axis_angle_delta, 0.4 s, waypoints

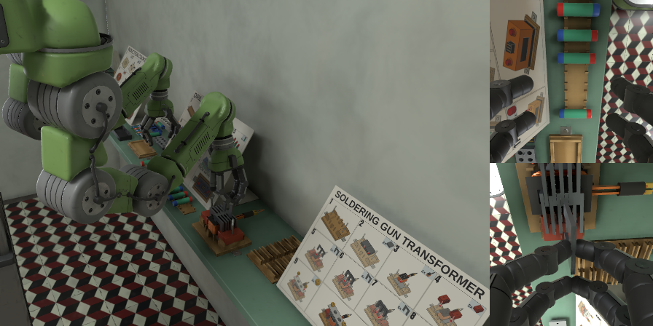R 474 -70 149, 6 -25 -97, 100 1 6, 0, tips 19 -5 144, 18 8 146, -18 4 145, -18 -5 145. L 442 369 154, 0 0 -100, -100 1 0, 66, tips 18 41 146, 18 -41 146, -18 -41 146, -18 41 147. Base. Camera -44 -915 787, 49 74 -47, 85 -52 6

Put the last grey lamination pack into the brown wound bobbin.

right position: -3.5 3.8 -1.2; rotation: 0.37 0.92 -0.11 0.7; thumb: 0.0 2.6 -1.8; index: 0.0 -4.3 -3.5; middle: 0.0 -4.0 -3.2; ring: 0.0 3.9 -3.2
left position: -0.1 -0.1 0.1; rotation: 0.83 -0.46 0.33 0.9; gripper: 6.6; thumb: 0.0 0.0 0.0; index: 0.0 -0.1 0.0; middle: 0.0 0.0 0.0; ring: 0.0 0.0 0.0
base: 0.0 -0.1 0.0
